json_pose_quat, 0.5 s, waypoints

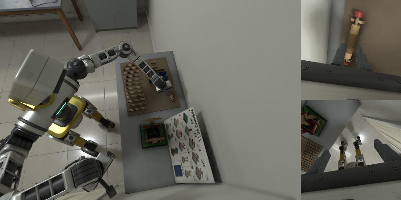R 450 -143 449, 0 0 -100, -10 -100 0, 110. L 529 507 64, 41 30 -86, -70 -51 -50, 28. Base. Camera 584 -62 1123, -13 38 -92, 91 42 4
{"right": {"position": [0.450, -0.143, 0.449], "rotation": [0.002, 0.999, -0.048, 0.002], "gripper": 0.110}, "left": {"position": [0.529, 0.507, 0.064], "rotation": [0.232, -0.860, 0.438, -0.119], "gripper": 0.028}, "base": [0.000, 0.000, 0.000]}

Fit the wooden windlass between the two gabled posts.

{"left": {"position": [0.543, 0.516, 0.032], "rotation": [0.232, -0.861, 0.437, -0.119]}}
